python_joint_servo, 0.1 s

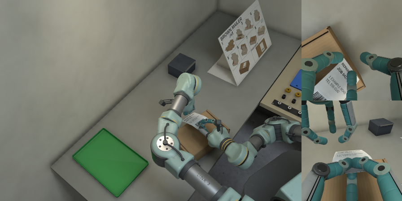R joints 51 4 -79 119 32 -143 -113, 516 41 168, 96 -4 -27, -17 -86 -48, 0, tips 0 -5 146, 6 4 145, -7 4 146. L joints 93 18 -88 76 -133 107 31, 616 86 170, 21 2 -98, 97 10 21, 33, tips 0 25 147, 21 -12 146, -21 -12 147. Torso joints 343. Base. Camera -3 540 1208, 56 -29 -77, -54 -84 -8
right.servo_j([0.886, 0.075, -1.384, 2.076, 0.559, -2.498, -1.967])
right.gripper.move(0.000)
right.move_thumb(0.000, -0.005, 0.146)
right.move_index(0.006, 0.004, 0.145)
right.move_middle(-0.007, 0.004, 0.146)
left.servo_j([1.623, 0.309, -1.544, 1.333, -2.316, 1.862, 0.536])
left.gripper.move(0.033)
left.move_thumb(0.000, 0.025, 0.147)
left.move_index(0.021, -0.012, 0.146)
left.move_middle(-0.021, -0.012, 0.147)
torso.move(0.343)
base.move(0.000, 0.000, 0.000)

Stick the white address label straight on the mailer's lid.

right.servo_j([0.895, 0.085, -1.387, 2.070, 0.561, -2.480, -1.966])
right.gripper.move(0.006)
right.move_thumb(0.000, 0.008, 0.138)
right.move_index(-0.011, -0.006, 0.133)
right.move_middle(0.011, -0.007, 0.133)
left.servo_j([1.619, 0.296, -1.547, 1.305, -2.314, 1.858, 0.524])
left.move_index(0.021, -0.013, 0.147)
base.move(-0.020, 0.020, -0.045)
